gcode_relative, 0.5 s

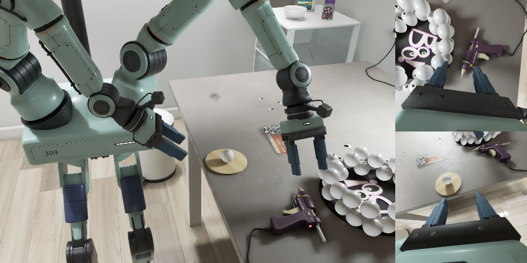R 192 226 105, 11 76 -64, 99 -13 1, 64. L 332 519 87, 54 5 -84, 2 -100 -5, 60. Camera 953 92 635, -82 20 -53, 23 97 0

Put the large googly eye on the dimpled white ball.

T2 G91 G1 X-32.7 Y42.2 Z20.1 A1.0 B-4.8 C19.0 S60.1
